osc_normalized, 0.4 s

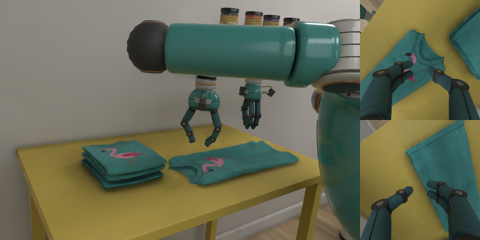R 470 -151 865, 0 0 -100, -82 57 0, 28, tips 0 -23 145, 12 22 147, -12 22 147. L 436 148 868, 1 0 -100, 82 57 1, 28, tips 0 23 145, 12 -22 147, -12 -22 147. Base. Camera -107 786 1138, 68 -69 -25, -70 -71 7

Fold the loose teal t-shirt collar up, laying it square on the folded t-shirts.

[0.000, 0.000, 0.000, 0.000, 0.000, 0.000, 0.55, 0.000, 0.000, 0.000, 0.000, 0.000, 0.000, 0.000, 0.000, 0.000, 0.000, 0.000, 0.000, 0.000, 0.000, 0.000, 0.55, 0.000, 0.000, 0.000, 0.000, 0.000, 0.000, 0.000, 0.000, 0.000, -0.042, -0.083, 0.072]
